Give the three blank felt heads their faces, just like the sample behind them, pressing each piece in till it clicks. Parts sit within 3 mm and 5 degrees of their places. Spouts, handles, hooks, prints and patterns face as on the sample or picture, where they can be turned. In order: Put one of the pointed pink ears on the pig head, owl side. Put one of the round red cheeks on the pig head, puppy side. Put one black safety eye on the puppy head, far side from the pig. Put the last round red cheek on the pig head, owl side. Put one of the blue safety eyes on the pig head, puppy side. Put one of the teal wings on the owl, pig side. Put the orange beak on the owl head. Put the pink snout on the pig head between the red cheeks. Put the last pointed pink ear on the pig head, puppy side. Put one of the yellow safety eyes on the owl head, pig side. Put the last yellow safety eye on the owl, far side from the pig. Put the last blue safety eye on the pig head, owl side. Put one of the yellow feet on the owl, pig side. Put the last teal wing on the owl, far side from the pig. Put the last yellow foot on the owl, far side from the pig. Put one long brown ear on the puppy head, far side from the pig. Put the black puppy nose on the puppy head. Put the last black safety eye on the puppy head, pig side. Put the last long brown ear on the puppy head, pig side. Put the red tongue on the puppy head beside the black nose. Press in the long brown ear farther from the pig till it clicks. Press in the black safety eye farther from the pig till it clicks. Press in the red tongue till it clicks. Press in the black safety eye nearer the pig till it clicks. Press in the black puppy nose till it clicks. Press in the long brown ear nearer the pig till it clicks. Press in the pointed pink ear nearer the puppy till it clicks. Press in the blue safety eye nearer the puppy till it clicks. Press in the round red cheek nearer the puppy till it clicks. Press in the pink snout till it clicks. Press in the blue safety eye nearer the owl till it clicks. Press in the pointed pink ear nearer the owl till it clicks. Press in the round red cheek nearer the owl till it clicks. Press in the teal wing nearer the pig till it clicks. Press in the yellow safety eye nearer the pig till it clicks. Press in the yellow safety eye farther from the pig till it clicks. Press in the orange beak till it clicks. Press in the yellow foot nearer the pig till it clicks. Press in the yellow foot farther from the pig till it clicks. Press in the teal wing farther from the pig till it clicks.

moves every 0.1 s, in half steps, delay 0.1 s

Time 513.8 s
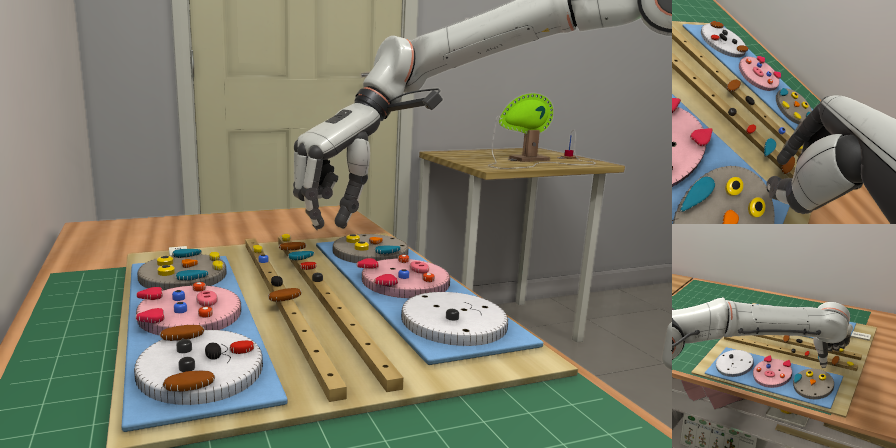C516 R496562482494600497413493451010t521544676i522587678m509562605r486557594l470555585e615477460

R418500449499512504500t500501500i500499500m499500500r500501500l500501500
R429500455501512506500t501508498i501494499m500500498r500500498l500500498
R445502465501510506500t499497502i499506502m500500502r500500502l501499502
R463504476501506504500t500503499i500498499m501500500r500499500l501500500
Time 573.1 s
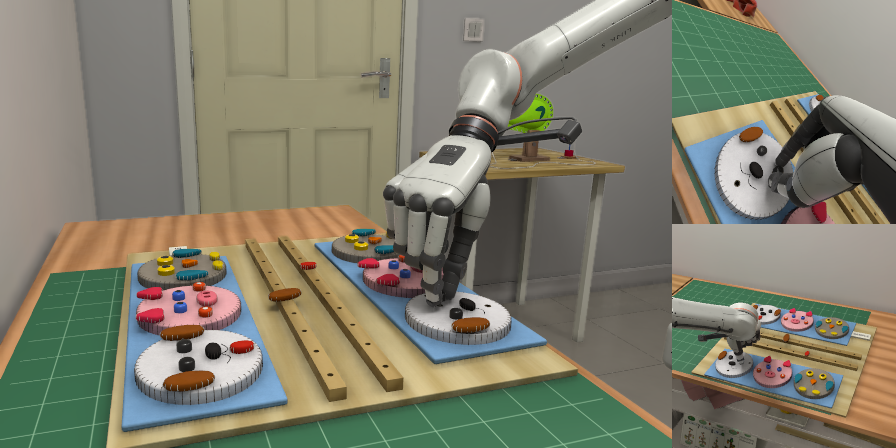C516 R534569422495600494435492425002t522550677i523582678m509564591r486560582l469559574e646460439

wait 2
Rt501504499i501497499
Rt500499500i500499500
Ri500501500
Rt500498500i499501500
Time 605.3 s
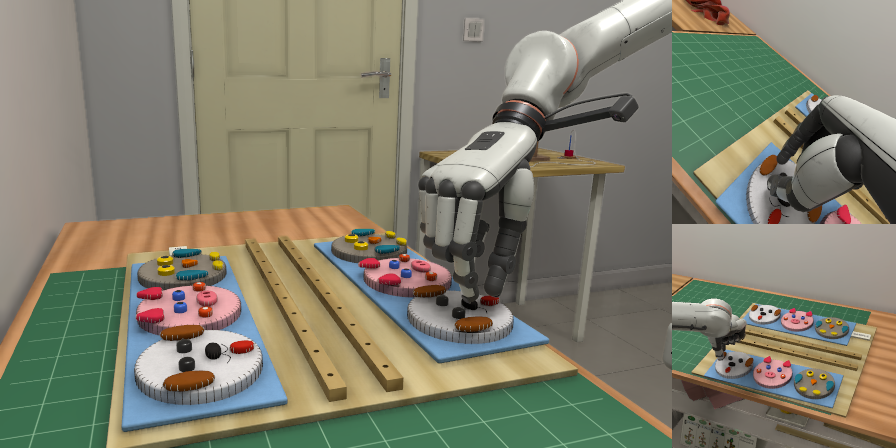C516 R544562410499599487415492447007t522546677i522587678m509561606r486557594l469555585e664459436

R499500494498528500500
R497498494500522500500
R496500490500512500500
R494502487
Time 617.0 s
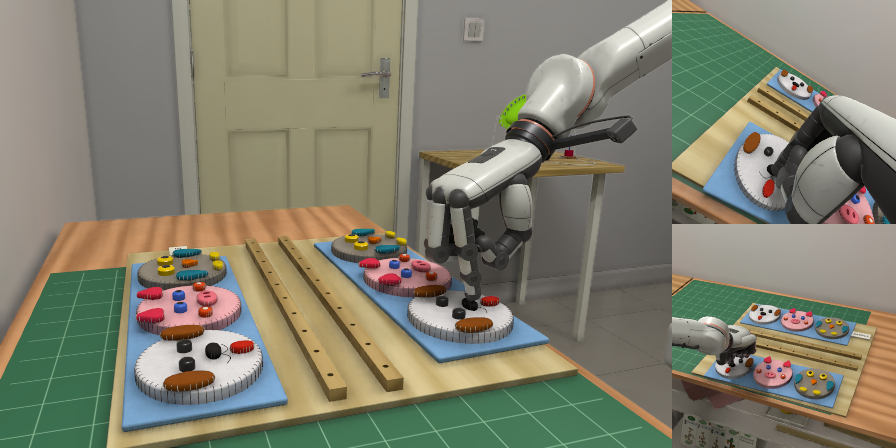C516 R544568421494599485407489466000t530563614i525566676m509562605r486557594l468555585e666458436

Ri499503501
hold
R508532501i499504501
R504520501
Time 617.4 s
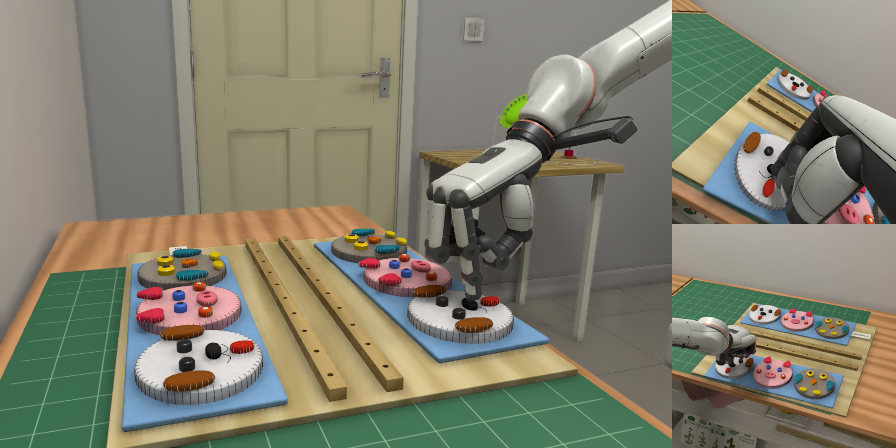C516 R545568422494599485407490466000t530563614i525567677m509562605r486557594l468555585e666459435

R500504500
R496488501i499505502
R486480513
R472478527i500502501
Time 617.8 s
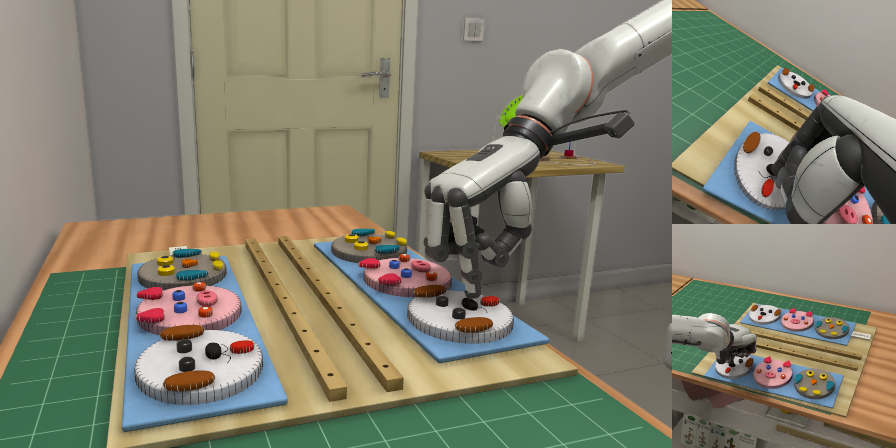C516 R544567422496599486407492465000t530563614i524569677m509562605r486557594l468555585e666459436

R458488538i500498499
R453496543
R465506532
R481510520
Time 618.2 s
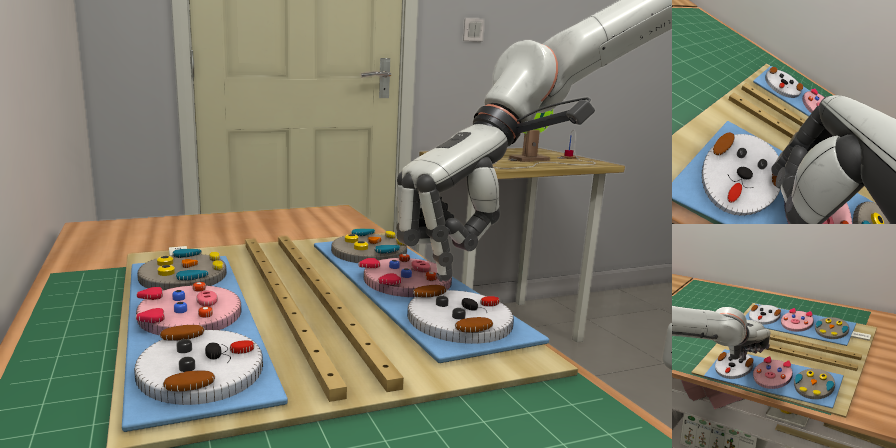C516 R535565430497599486407492465000t530562614i525565676m509562605r486557594l468555585e656459437

R493516509i500502501
R501520504
R504524501
R506528501i499503501
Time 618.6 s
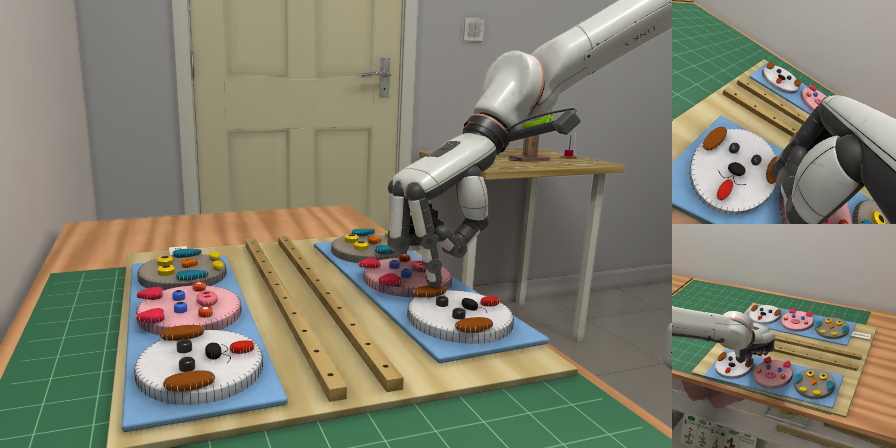C516 R534568432496599486407492465000t530562614i525565676m509562605r486557594l468555585e654459438

R508536501
R511542502i499504501
R511544502i499505502
hold
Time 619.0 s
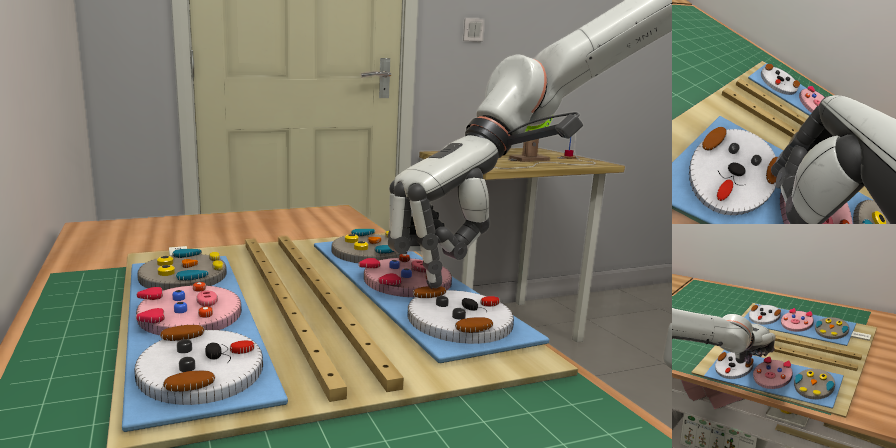C516 R534568432494599485407490466000t530562614i525565676m509562605r486557594l468555585e653459438

hold
R506532499i499507502
R504520499i499505502
R502504498
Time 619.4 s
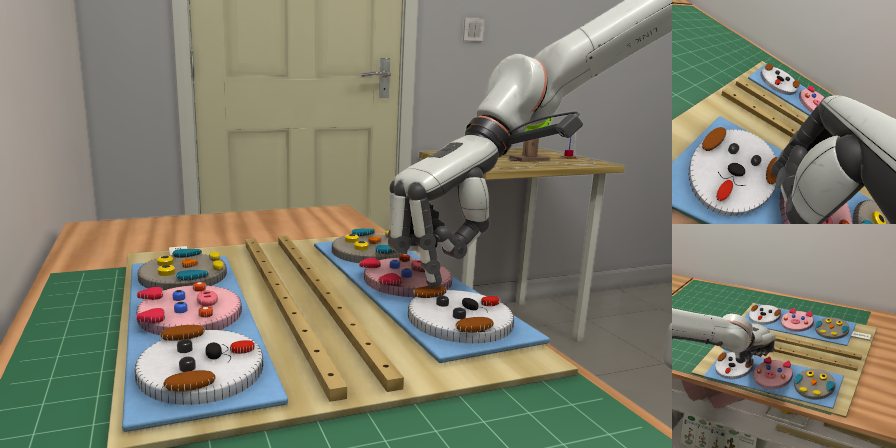C516 R534568432495599485407490466000t530563614i525566676m509562605r486557594l468555585e654459438

R498488500i499503501
R484480511i499503501
R470478527
R460490539i500499500
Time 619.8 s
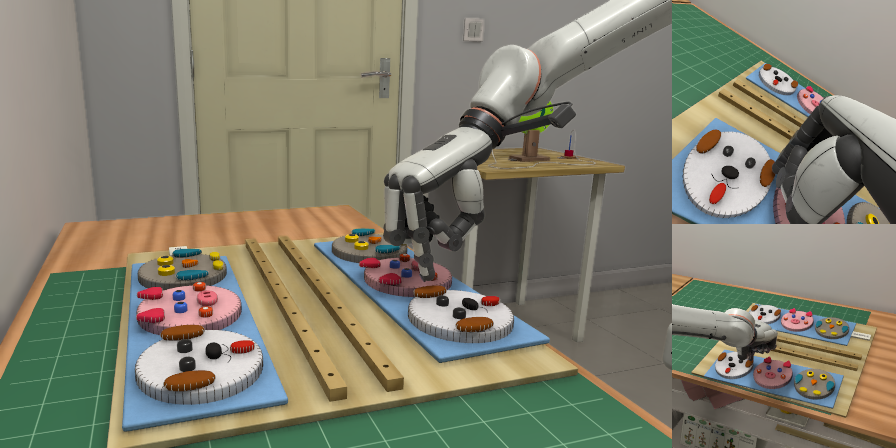C516 R531565434496599486407492465000t530563614i524569677m509562605r486557594l468555585e653459438

R455498544
R465504534
R479508522
R492516510
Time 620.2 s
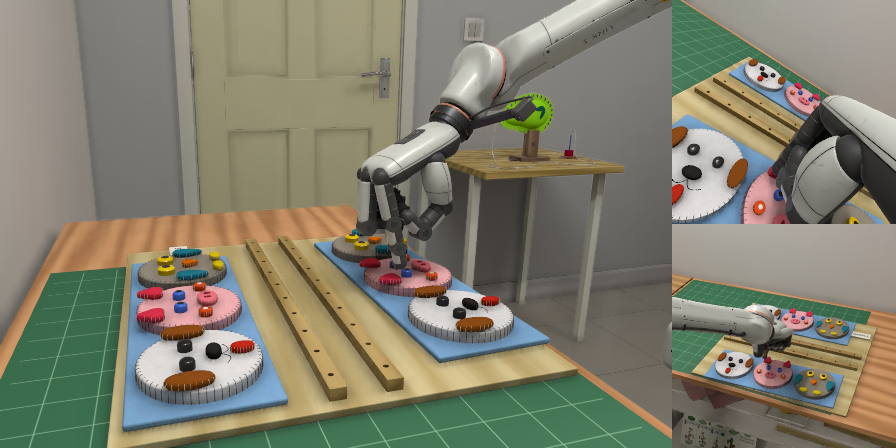C516 R523565442497599486407492465000t530563614i525567677m509562605r486557594l468555585e644461441

R498520502
R504524501
R508528501
R511536502
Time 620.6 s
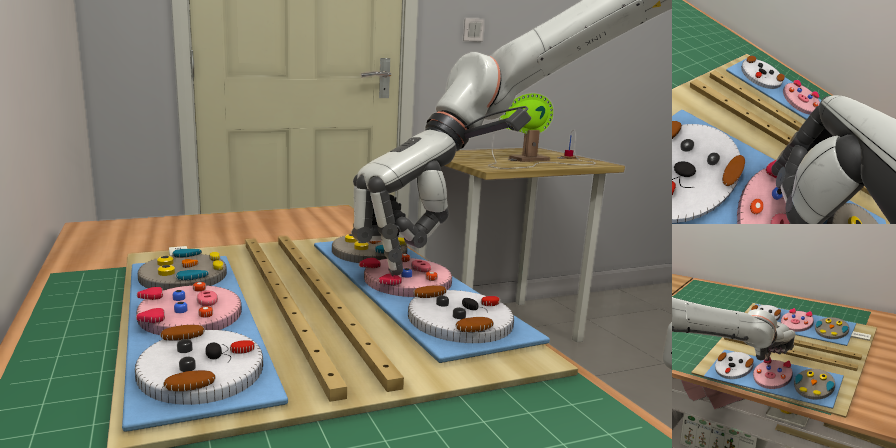C516 R522568442496599486407491465000t530563614i525566676m509562605r486557594l468555585e642462442

R511542502i500503501
R511544502
Ri499504501
hold
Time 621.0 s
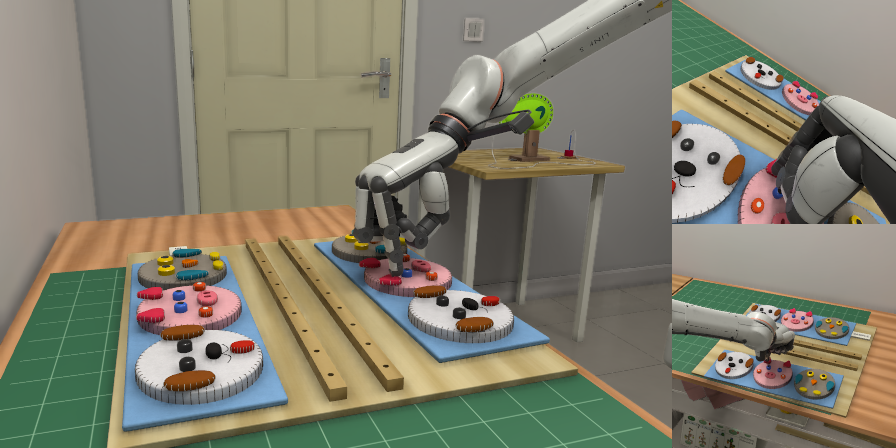C516 R522568442494599485407489466000t530563614i525566676m509562605r486557594l468555585e642461442

Ri499505502
R508540501i499505502
R506532501
R504520499
R500502500
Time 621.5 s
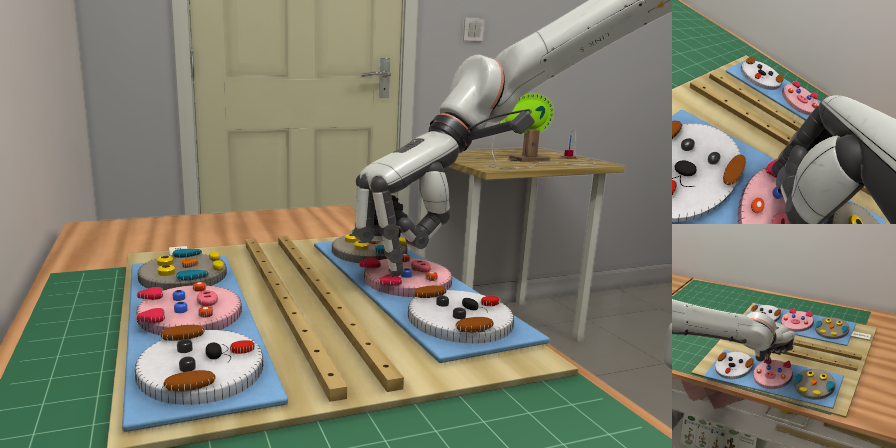C516 R523568442495599485407490466000t530563614i525567677m509562605r486557594l468555585e642462442

R502488502i499504501
R512480512i499504501
R525480526i500501500
R527492530i500501500
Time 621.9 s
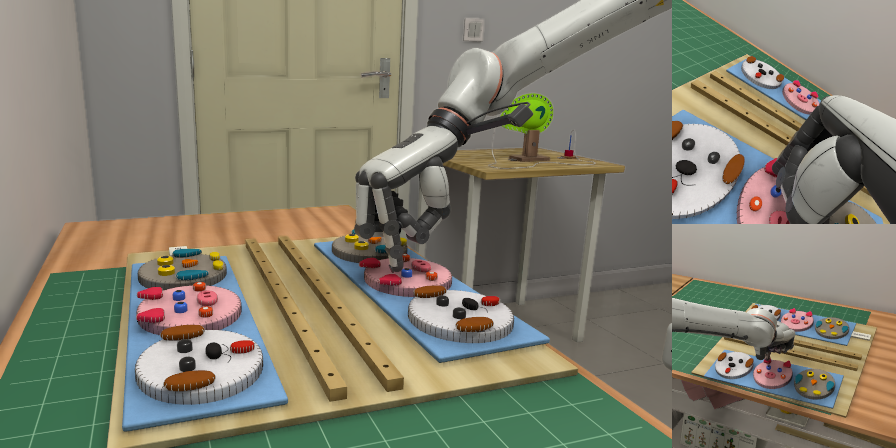C516 R523566444496599486407492465000t530563614i524568677m509562605r486557594l468555585e644461442

R523502525i500501500
R512514512
R507520505
R506526501i499502501
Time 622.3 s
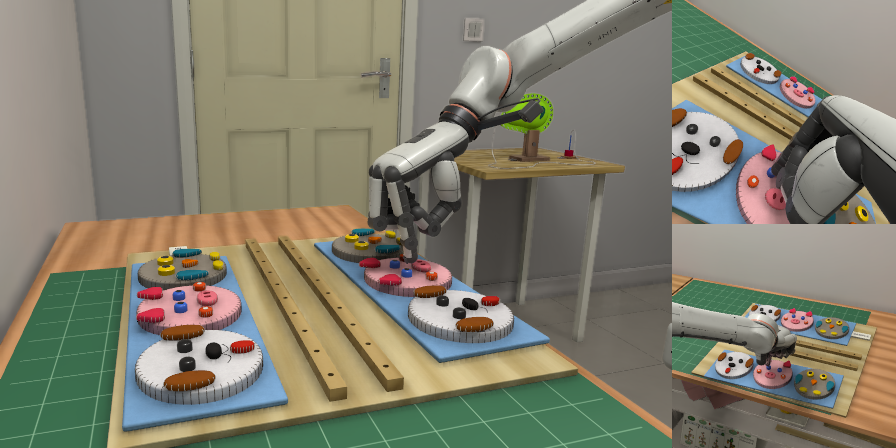C516 R528567449496599486407491465000t530562614i525565676m509562605r486557594l468555585e646461442

R506528501
R506534501
R509542503i499504501
R511544502
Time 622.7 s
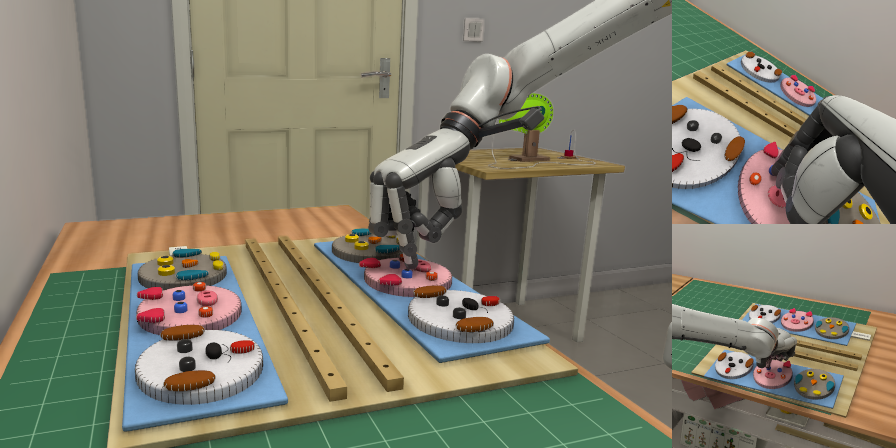C516 R528568449495599485407490466000t530563614i525565676m509562605r486557594l468555585e645461443

hold
Ri499505502
Ri499506502
R508542501i499505502
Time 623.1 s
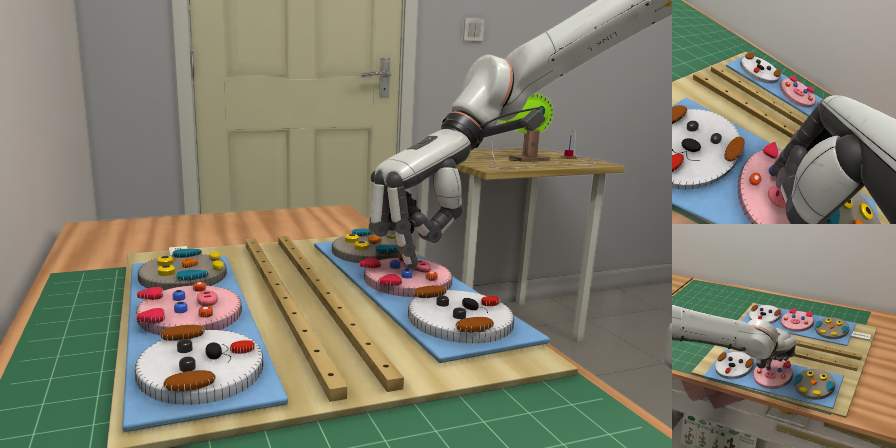C516 R528568449494599485407489466000t530563614i525566676m509562605r486557594l468555585e645461443

R504532501
R502518500
R500502498i499506502
R502486498i499506502
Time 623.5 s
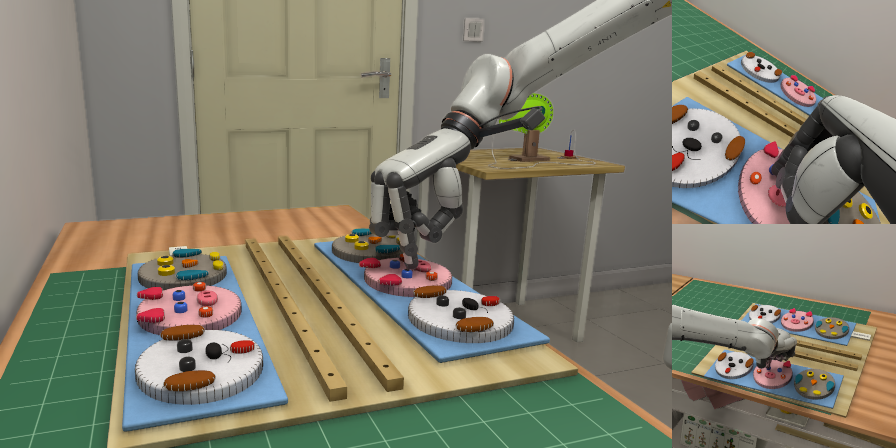C516 R528568449496599485407491466000t530563614i525566676m509562605r486557594l468555585e646461442

R519480491
R538484485i500499500
R542494485i500497499
R532504488
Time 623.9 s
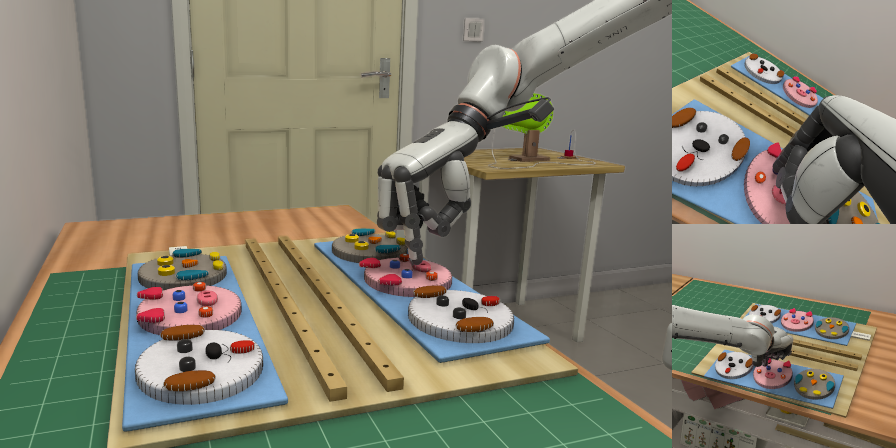C516 R534565447496599486407492465000t530563614i524571678m509562605r486557594l468555585e653459440

R515514495i500498499
R506522499
R504526501
R506528501i500502501
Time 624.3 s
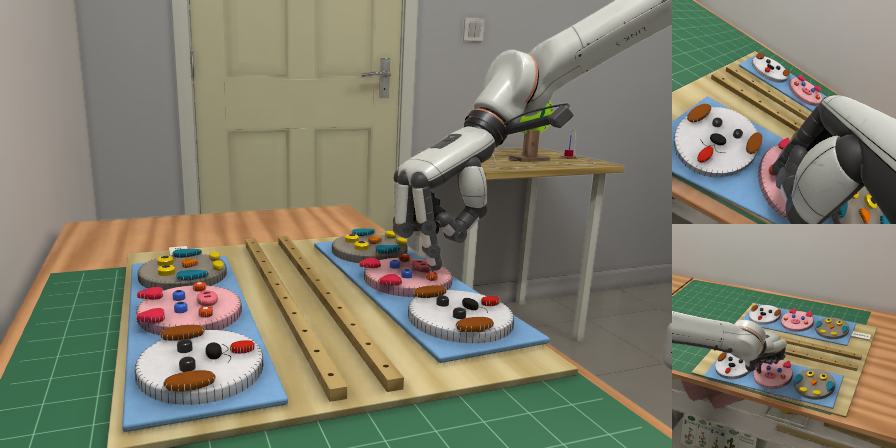C516 R537568446496599486407492465000t530563614i525567676m509562605r486557594l468555585e653459440

R509536503
R511544502i500502501
hold
R508544501i499504501
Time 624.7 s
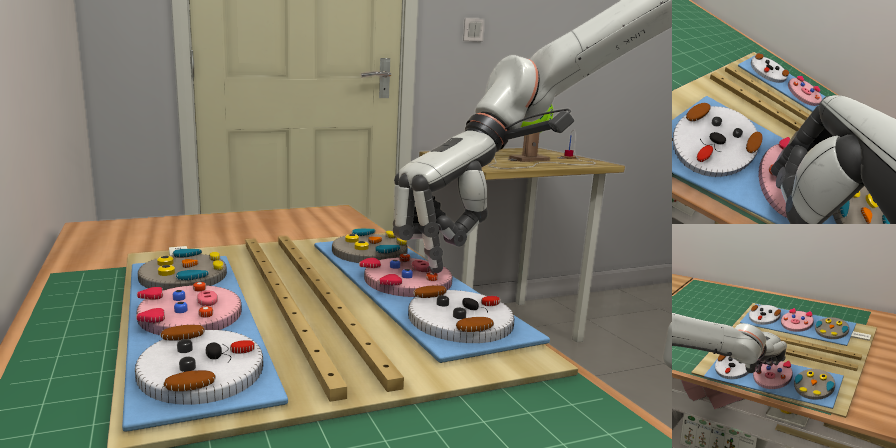C516 R537568446494599485407489466000t530563614i525565676m509562605r486557594l468555585e653459440

R508544501
hold
R508542501
R506532501i499504501
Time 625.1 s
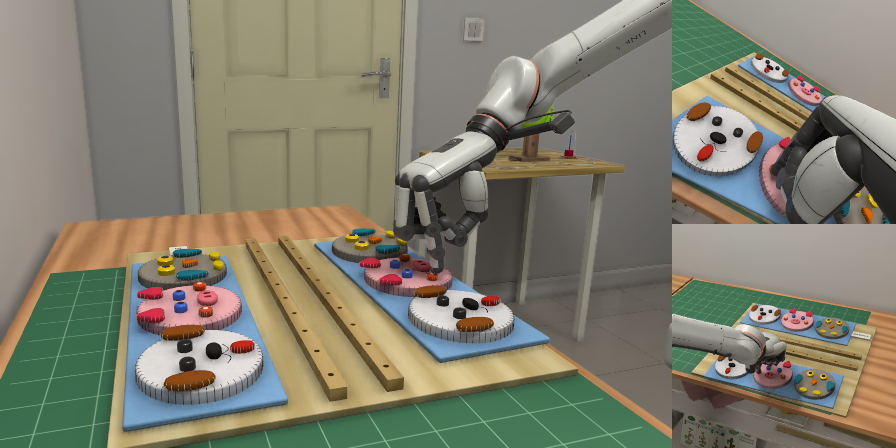C516 R537568446494599485407489466000t530562614i525565676m509562605r486557594l468555585e653459440

R504520499
R502506498
R498490500
R496480513i499505502
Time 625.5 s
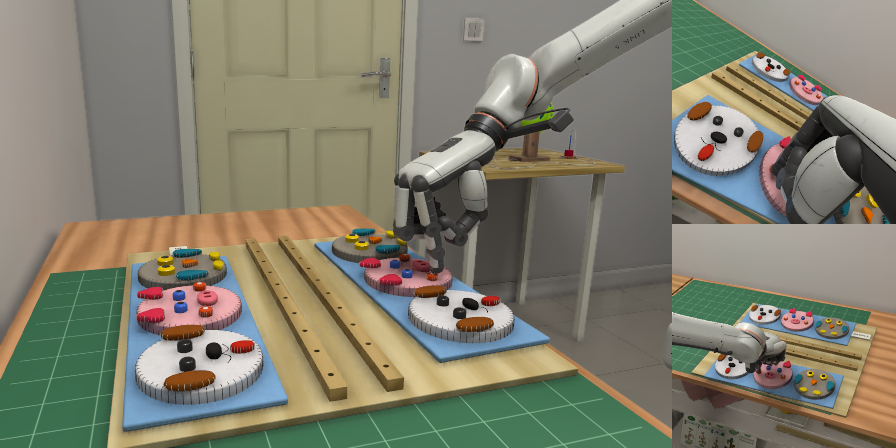C516 R537568446496599486407492465000t530562614i525565676m509562605r486557594l468555585e653460440

R495476527i499504501
R493486540i499503501
R490498548
R492506536
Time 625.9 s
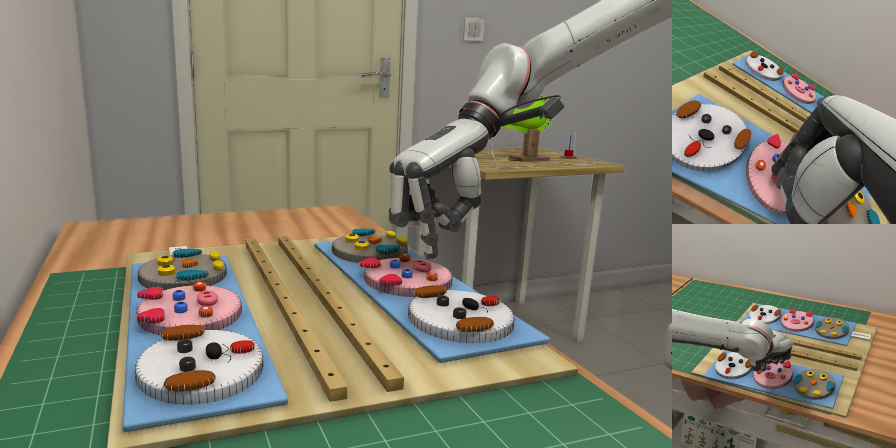C516 R535565452496599486407492465000t530562614i525566676m509562605r486557594l468555585e652460441

R497512517
R501518506i500501500
R502522502
R504524501
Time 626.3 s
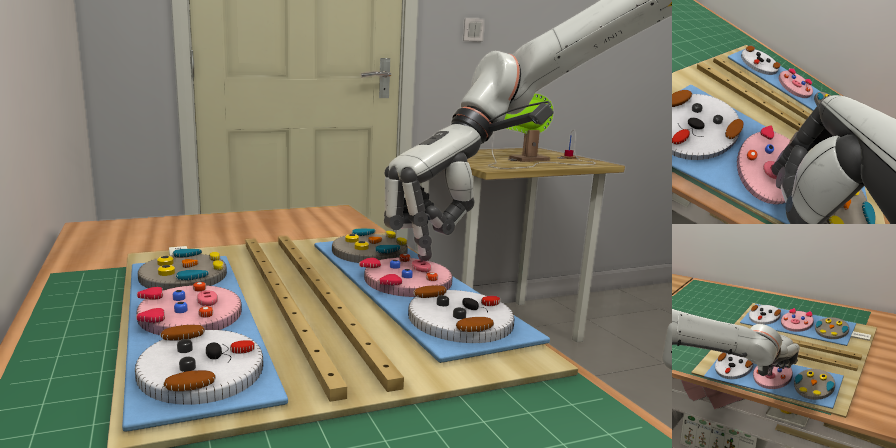C516 R534568456496599486407492465000t530562614i525565676m509562605r486557594l468555585e648460443

R508528501
R508536501
R508542501
hold
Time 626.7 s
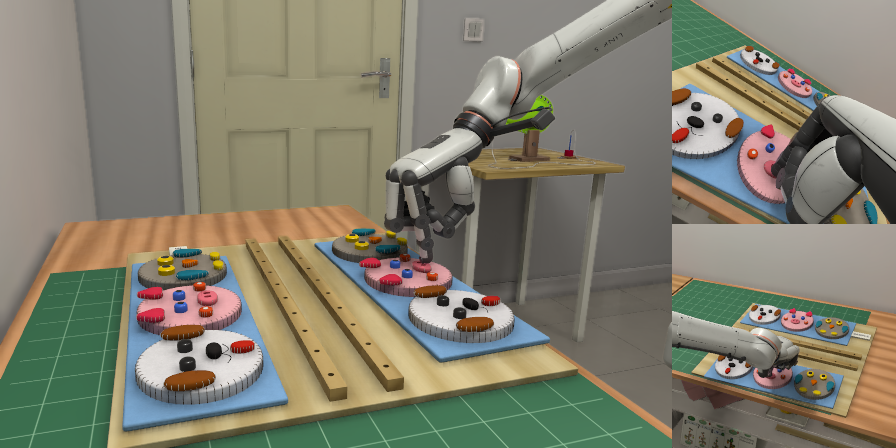C516 R534568456495599485407490466000t530562614i525564675m509562605r486557594l468555585e648460443

R510542500
hold
R508542501i499505502
R508540501
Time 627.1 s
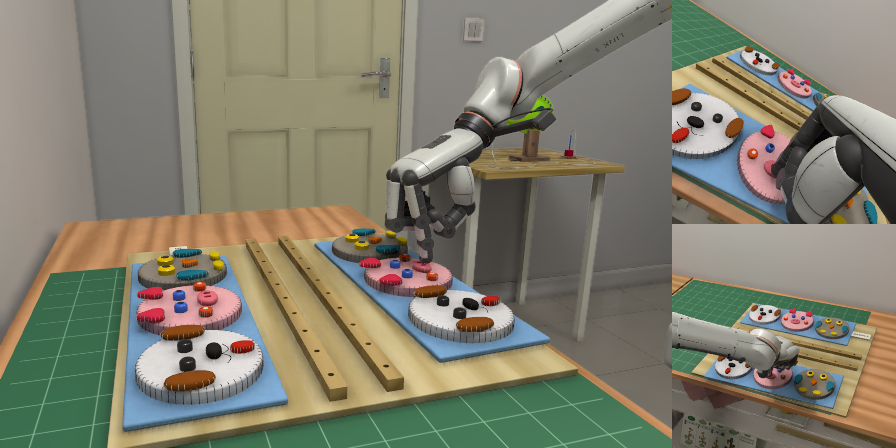C516 R534568456494599485407489466000t530562614i525564676m509562605r486557594l468555585e648460443

R506530501
R504518499i498506502
R500502498
R496486499i499506502
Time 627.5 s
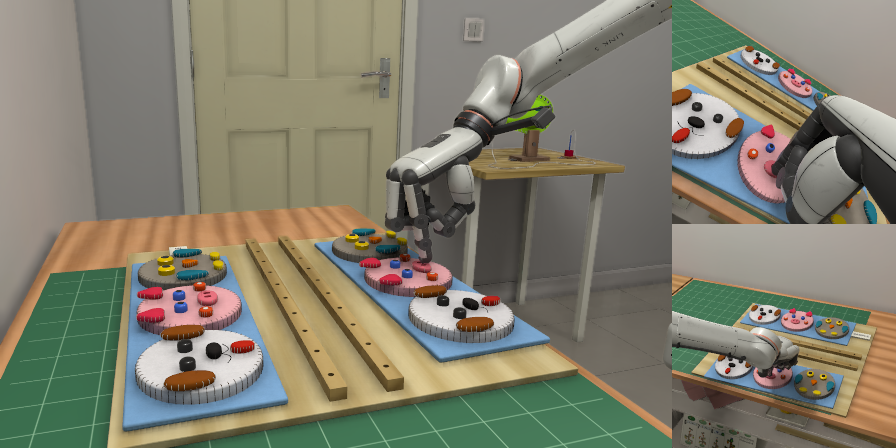C516 R535568456496599486407491465000t530563614i525567677m509562605r486557594l468555585e649460443

R476478502i499505501
R459480507i500499500
R457496508i500497499
R465504506i501496499
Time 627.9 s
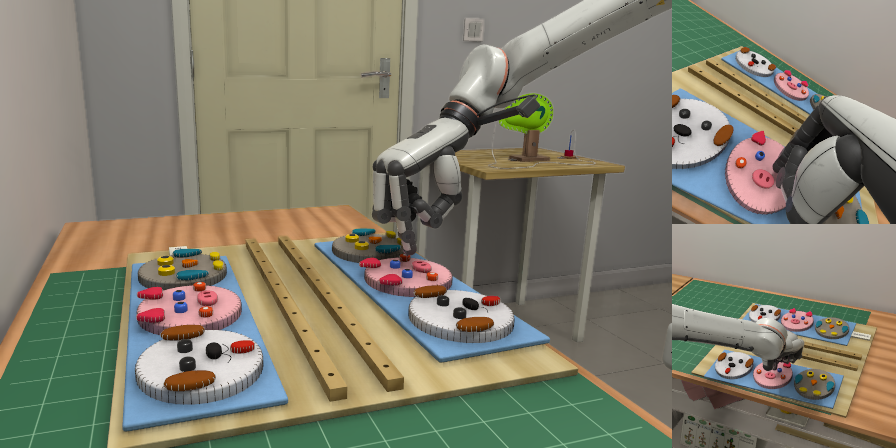C516 R528565458497599486407492465000t530563614i524570678m509562605r486557594l468555585e644461445

R480512503i500498499
R496518501i500499500
R504524501
R506528501i500498499
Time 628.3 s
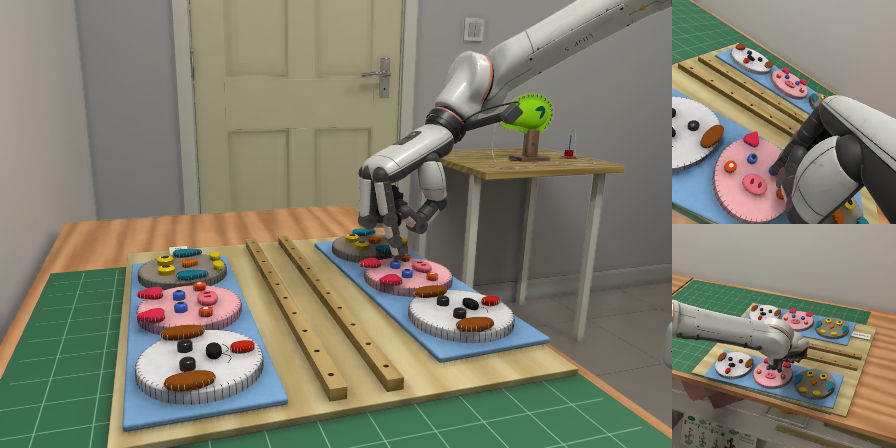C516 R525568458496599486407492465000t530563614i525567676m509562605r486557594l468555585e640462446

R509536503i500499500
R511544502
Ri500499500
R513544502i500502501
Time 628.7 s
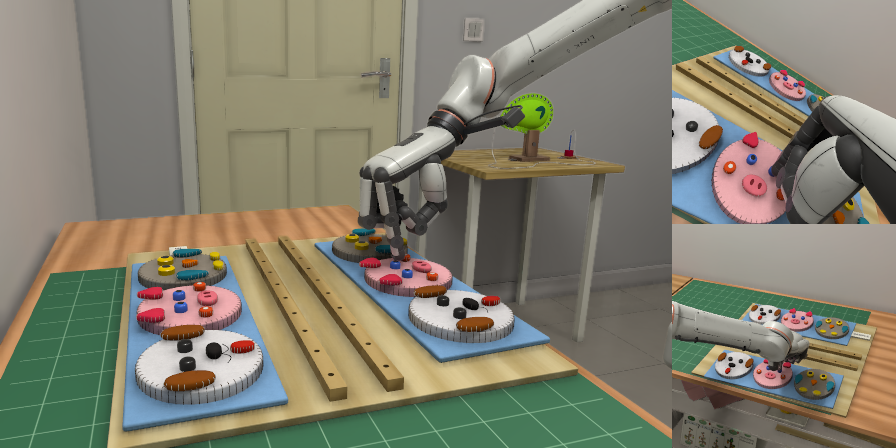C516 R524568458494599485407489466000t530563614i525565676m509562605r486557594l468555585e640462446

Ri499504501
hold
R508542501
R506530501i499505502
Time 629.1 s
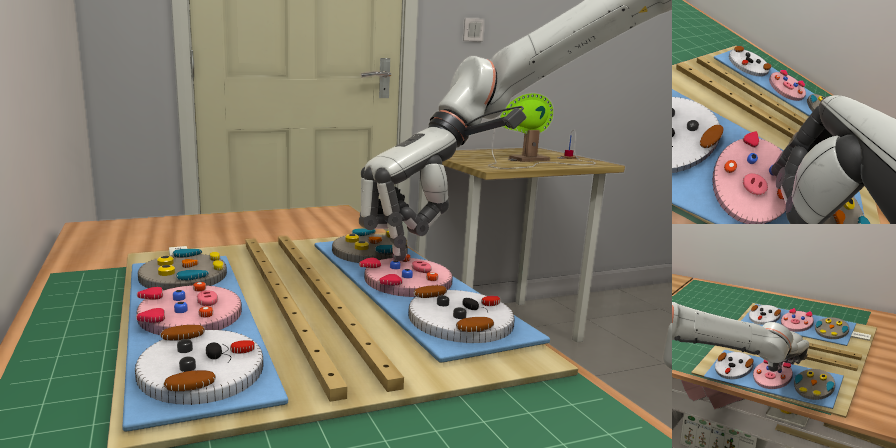C516 R525568458494599485407489466000t530562614i525565676m509562605r486557594l468555585e641462446

R504518499
R502502500
R496486499i499505502
R478480502
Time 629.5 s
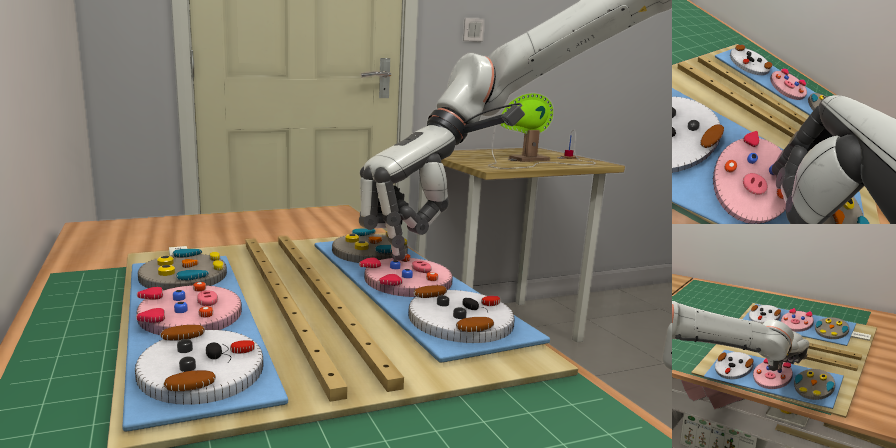C516 R525567458496599486407491465000t530563614i524568677m509562605r486557594l468555585e641462446

R462482505i500499500
R462496505
R472506505
R486514502
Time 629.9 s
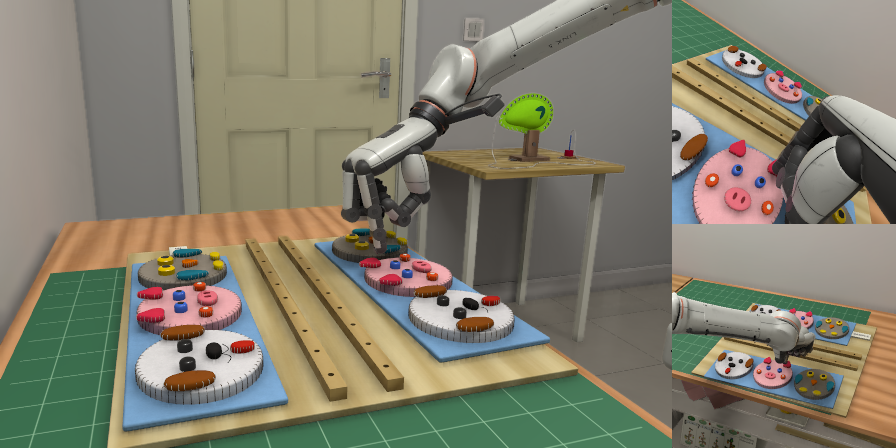C516 R517566459497599486407492465000t530563614i525567677m509562605r486557594l468555585e635464448

R498520500
R504524501
R507528503
R511536502
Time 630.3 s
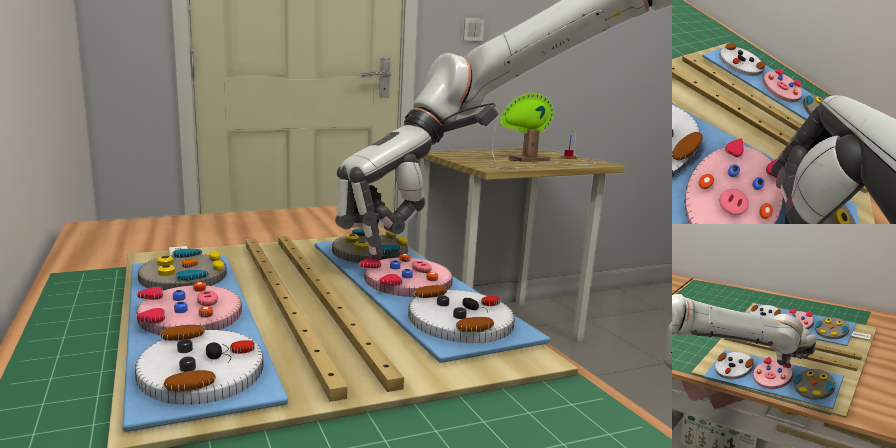C516 R516568459496599486407491465000t530563614i525566676m509562605r486557594l468555585e634465448

R511542502
R511544502i499504501
hold
hold
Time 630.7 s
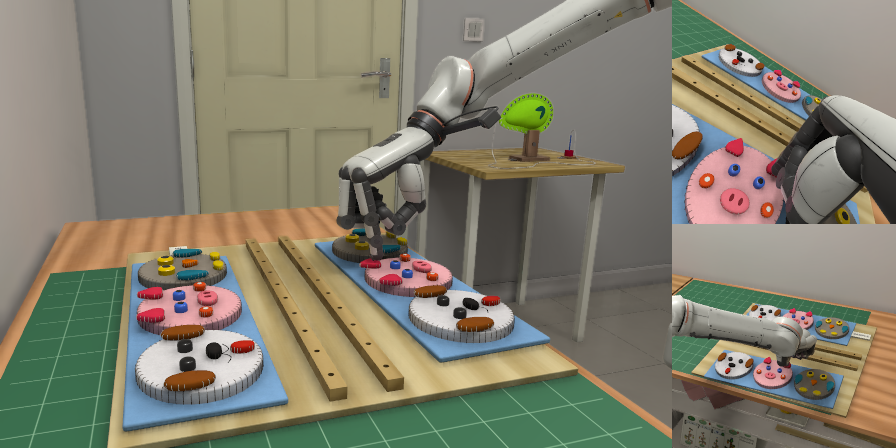C516 R517568459494599485407489466000t530562614i525566676m509562605r486557594l468555585e634465449

Ri499505502
R508540501
R506532501
R504520499i499505502
R502504500
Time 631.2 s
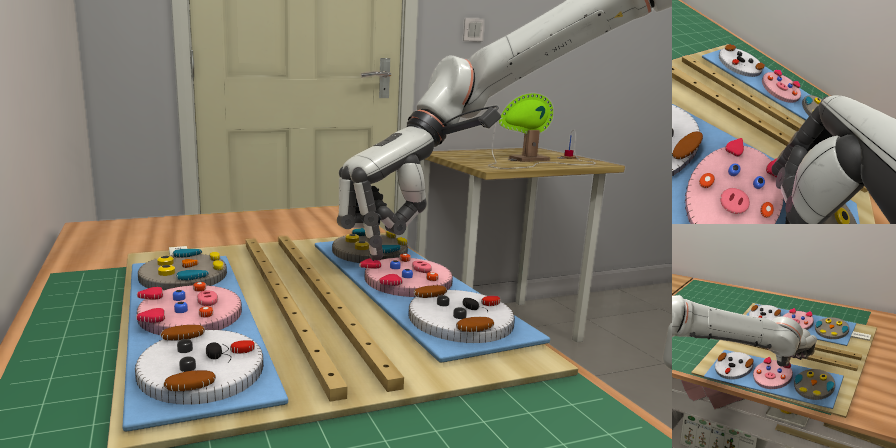C516 R517568459495599485407490466000t530562614i525567677m509562605r486557594l468555585e634465448

R502490500i499505501
R516482507i500503501
R533478517i500500501
R551486526i501496499
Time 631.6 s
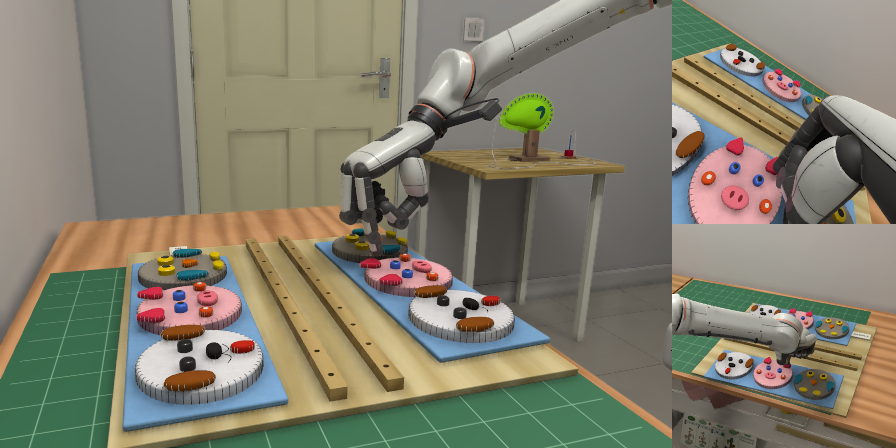C516 R520565461496599486407492466000t530563614i524572678m509562605r486557594l468555585e637464448

R557496527i500497499
R542504519
R526510512i500501500
R513518506
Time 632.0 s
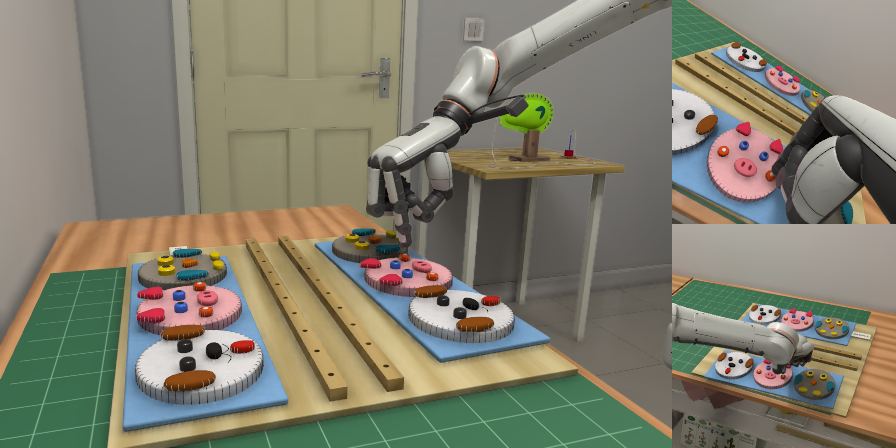C516 R529565465496599486407491466000t530563614i525566676m509562605r486557594l468555585e643462447

R505520503
R504526501
R506528501i499502501
R508534501
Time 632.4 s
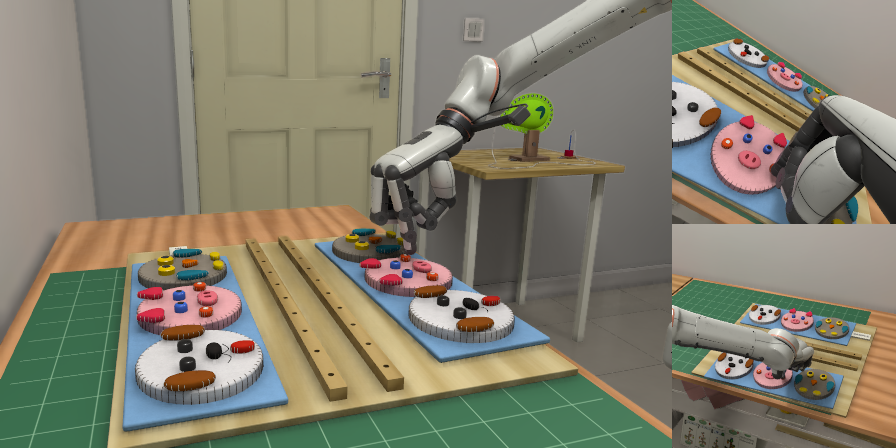C516 R530568466496599486407491466000t530562614i525564676m509562605r486557594l468555585e642462448

R508542501i499503501
R508544501i499505502
hold
Ri499507502
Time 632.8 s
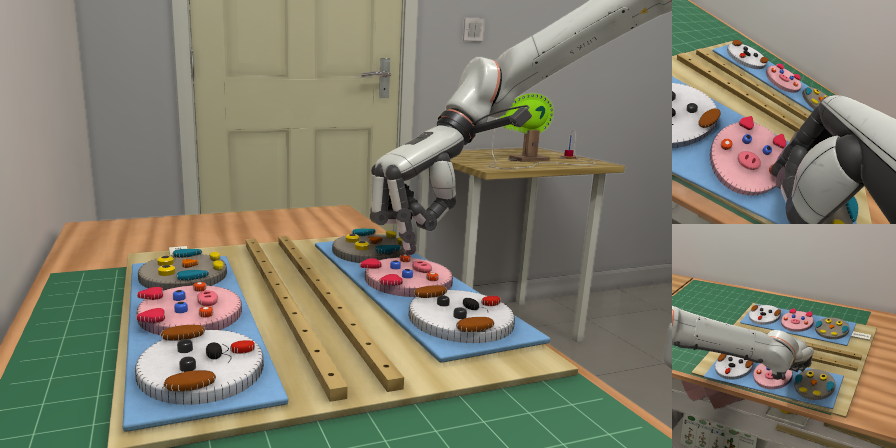C516 R530568466494599485407490466000t530562614i525564676m509562605r486557594l468555585e642462448

Ri499506502
R506542501
R506532499i498507502
R504520499i498508502
R500504498i498508503
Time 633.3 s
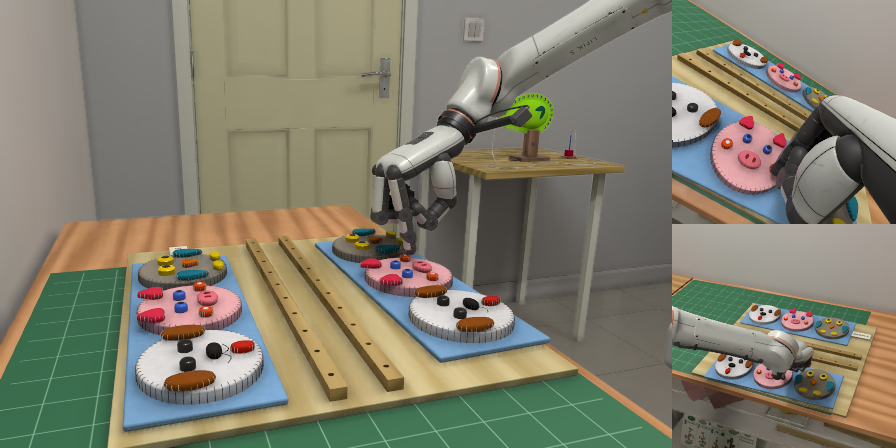C516 R530568466495599485407490466000t530562614i525565676m509562605r486557594l468555585e642462448

R496490499
R490480512i498508503
R484478527i500501500
R477486543i501496499
